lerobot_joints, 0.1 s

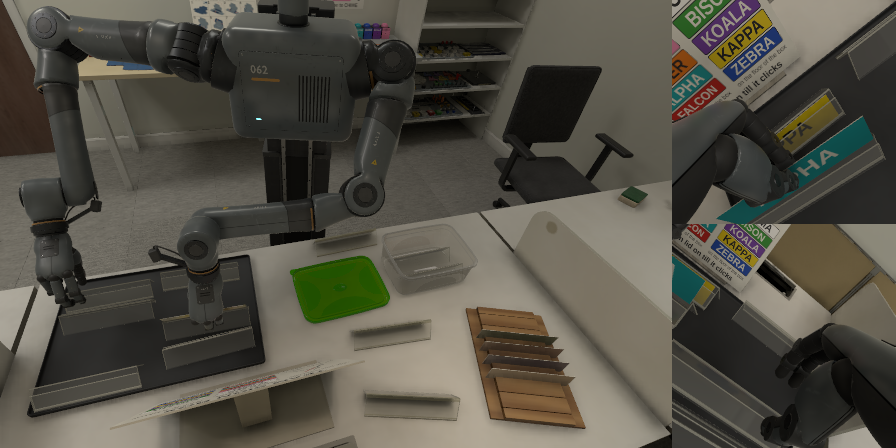R joints -42 93 -9 113 62 0 13, 389 -473 106, 9 4 -100, 96 28 9, 43, tips 17 17 123, 26 76 124, 6 76 124, -13 40 66. L joints 45 -2 -74 76 29 -86 98, 424 -190 75, -39 -14 -91, -89 -20 41, 0, tips 17 -39 124, 24 -51 125, 6 -53 123, -13 -52 121. Torso joints 729. Base. Camera 905 51 814, -73 7 -68, 3 100 7
{"right_j1.pos": -41.9, "right_j2.pos": 93.1, "right_j3.pos": -9.2, "right_j4.pos": 112.7, "right_j5.pos": 62.0, "right_j6.pos": -0.2, "right_j7.pos": 13.2, "right_grip.pos": 45, "right_thumb_x.pos": 16.5, "right_thumb_y.pos": 16.9, "right_thumb_z.pos": 123.3, "right_index_x.pos": 26.2, "right_index_y.pos": 76.2, "right_index_z.pos": 124.4, "right_middle_x.pos": 5.6, "right_middle_y.pos": 76.1, "right_middle_z.pos": 124.3, "right_ring_x.pos": -13.1, "right_ring_y.pos": 40.1, "right_ring_z.pos": 66.4, "left_j1.pos": 45.2, "left_j2.pos": -1.7, "left_j3.pos": -74.2, "left_j4.pos": 76.1, "left_j5.pos": 29.1, "left_j6.pos": -85.7, "left_j7.pos": 97.7, "left_grip.pos": 0, "left_thumb_x.pos": 16.7, "left_thumb_y.pos": -38.6, "left_thumb_z.pos": 123.6, "left_index_x.pos": 23.8, "left_index_y.pos": -50.9, "left_index_z.pos": 124.9, "left_middle_x.pos": 5.6, "left_middle_y.pos": -52.9, "left_middle_z.pos": 123.1, "left_ring_x.pos": -13.0, "left_ring_y.pos": -51.7, "left_ring_z.pos": 121.1, "t1.pos": 729.4, "forward.pos": 0.0, "left.pos": 0.0, "turn_left.pos": 0.0}

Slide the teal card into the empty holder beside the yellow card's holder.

{"right_j1.pos": -42.1, "right_j2.pos": 93.1, "right_j3.pos": -9.0, "right_j4.pos": 112.8, "right_j5.pos": 62.1, "right_j6.pos": -0.2, "right_j7.pos": 13.2, "right_grip.pos": 44, "right_thumb_x.pos": 16.6, "right_thumb_y.pos": 16.2, "right_thumb_z.pos": 123.3, "right_index_x.pos": 25.9, "right_index_y.pos": 76.3, "right_index_z.pos": 124.4, "right_middle_x.pos": 5.6, "right_middle_y.pos": 76.0, "right_middle_z.pos": 124.2, "right_ring_x.pos": -13.2, "right_ring_y.pos": 40.1, "right_ring_z.pos": 66.5, "left_j1.pos": 46.5, "left_j2.pos": -1.2, "left_j3.pos": -76.0, "left_j4.pos": 76.0, "left_j5.pos": 30.6, "left_j6.pos": -84.5, "left_j7.pos": 99.1, "left_grip.pos": 0, "left_thumb_x.pos": 18.2, "left_thumb_y.pos": -51.0, "left_thumb_z.pos": 119.3, "left_index_x.pos": 23.8, "left_index_y.pos": -47.6, "left_index_z.pos": 122.8, "left_middle_x.pos": 5.6, "left_middle_y.pos": -52.3, "left_middle_z.pos": 122.9, "left_ring_x.pos": -12.9, "left_ring_y.pos": -50.6, "left_ring_z.pos": 120.9, "t1.pos": 729.0, "forward.pos": 0.0, "left.pos": 0.0, "turn_left.pos": 0.0}
